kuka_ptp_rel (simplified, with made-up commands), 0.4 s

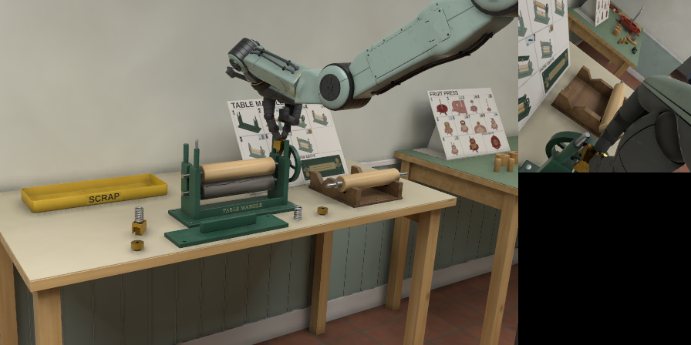R joints 41 52 51 -43 -105 88, 498 -558 212, -6 -5 -100, -76 -64 8, 0, tips 20 44 148, 22 68 150, 8 54 76, -13 52 67. Torso joints 662. Base. Camera 363 1103 558, 11 -96 -27, -99 -13 5

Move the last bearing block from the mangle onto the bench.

PTP_REL {A1 1.02, A2 -3.46, A3 13.90, A4 -1.13, A5 -0.92, A6 -15.09}
